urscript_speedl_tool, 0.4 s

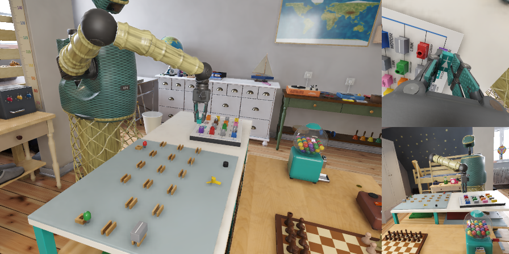R 63 341 1079, 0 100 -1, -97 0 25, 22. Base. Camera 441, 2 34 94, 100 -5 0

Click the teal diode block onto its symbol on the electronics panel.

speedl(in_tool([-0.176, -0.019, 0.019, 0.00, 0.00, 0.00]), a=5)
rq_move(254)
set_base([0.000, 0.000, 0.000])
